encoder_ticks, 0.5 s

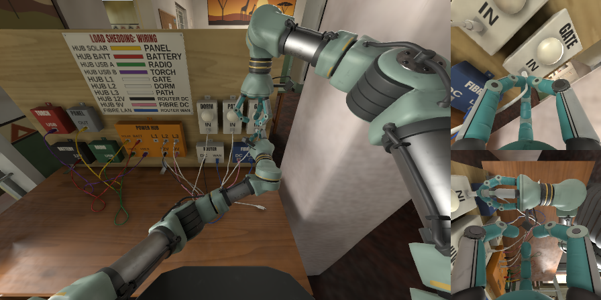R joints 118 13 -96 58 161 -131 -55, 570 -94 388, 0 0 -100, -86 50 0, 26, tips 0 -21 133, 18 10 132, -18 11 133. L joints 55 -12 -64 75 -19 -81 -94, 682 -144 275, 100 -4 8, -9 -17 98, 1, tips 0 10 144, 7 -4 143, -7 -4 143. Torso joints 357. Base. Head 0 36. Camera 111 -1 608, 81 0 -59, 0 -100 0
3385,2193,956,2707,3875,556,1418,26,0,-21,133,18,10,132,-18,11,133,2677,1913,1322,2900,1832,1125,980,1,0,10,144,7,-4,143,-7,-4,143,357,0,0,2048,2049,2457

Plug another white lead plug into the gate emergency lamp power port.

3381,2188,956,2695,3874,553,1412,26,0,-21,133,18,10,132,-18,10,132,2688,1911,1323,2870,1831,1143,987,0,0,0,138,-7,4,135,7,4,135,357,0,0,2048,2049,2457
